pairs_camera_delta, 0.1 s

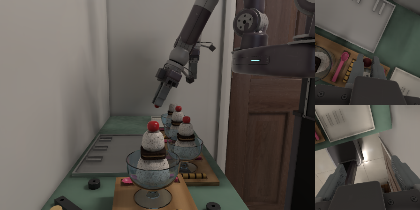R 168 -138 1076, -1 99 17, 5 -17 98, 94. L 0 -11 811, -43 90 3, -30 -18 94, 18. Base. Camera 272, 1 -98 -18

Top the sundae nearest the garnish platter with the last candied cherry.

R: position x=+1 y=+0 z=+0 rotation rx=+0.1 ry=+0.0 rz=-0.1 grip=+1 | L: position x=+45 y=-23 z=+16 rotation rx=-0.1 ry=+1.0 rz=-0.1 grip=-1 | base forward=+0 left=+0 turn_left=+0.0
